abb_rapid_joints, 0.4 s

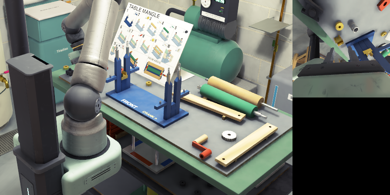R joints -27 43 42 101 -41 82 18, 332 331 83, 4 -51 -86, 93 -29 22, 44. Torso joints 526. Base. Camera -645 -963 904, 62 61 -50, 71 -70 2
MoveAbsJ [-27.0,42.7,42.5,100.6,-40.8,81.9,18.2], vmax, fine, tool0;
g_MoveTo 43.5;
Set_torso [525.9];
Set_base [0.0,0.0,0.0];

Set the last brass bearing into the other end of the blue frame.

MoveAbsJ [-30.7,51.6,43.3,94.3,-45.9,94.7,-0.9], vmax, fine, tool0;
Set_base [0.0,-0.1,0.0];
